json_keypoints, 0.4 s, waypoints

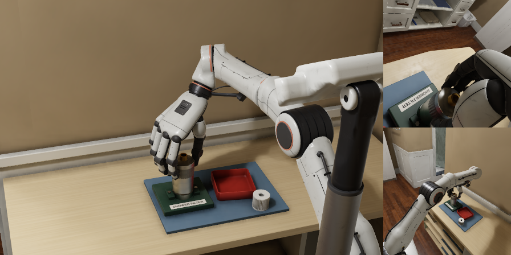R 623 260 123, -1 -1 -100, -57 82 0, 57, tips 22 27 177, 30 106 178, 5 104 179, -18 100 173, -39 102 155. Base. Camera -756 547 1095, 84 -19 -52, -20 -98 3
{"arm": {"points": [624.9, 261.4, 243.2, 645.1, 228.5, 123.4, 601.8, 291.6, 123.1], "thumb": [22.5, 27.2, 176.9], "index": [30.3, 105.9, 178.3], "middle": [5.1, 104.2, 178.6], "ring": [-17.5, 100.0, 172.9], "little": [-39.0, 102.5, 155.4]}, "base": [0.0, 0.0, 0.000]}

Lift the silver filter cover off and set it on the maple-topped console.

{"arm": {"points": [623.1, 262.4, 244.5, 620.5, 219.3, 124.6, 623.0, 305.1, 124.4], "thumb": [22.0, 22.5, 176.9], "index": [30.4, 109.0, 178.3], "middle": [5.1, 109.8, 178.6], "ring": [-17.5, 110.3, 172.9], "little": [-39.0, 113.8, 155.4]}, "base": [-0.1, -0.2, 0.000]}
